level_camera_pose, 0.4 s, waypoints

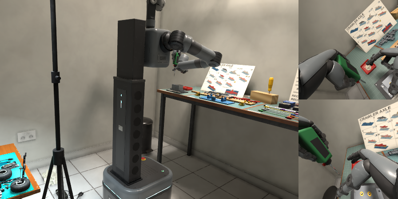R 274 149 2005, -48 54 69, 86 13 50, 95, tips 17 -9 123, 29 102 125, 6 102 125, -13 40 67. L 254 61 2082, 0 100 1, -86 0 -51, 36, tips 16 -18 123, 26 -70 124, 6 -70 125, -16 -87 121. Base. Camera 1135, 1 21 98, 100 -5 0
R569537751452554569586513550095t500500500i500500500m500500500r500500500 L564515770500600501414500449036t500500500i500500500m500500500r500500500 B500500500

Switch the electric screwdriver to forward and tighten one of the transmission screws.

R569524757449519584586520547094r500500499 L563515770500600501414500448021t506463488i498524492m500515494
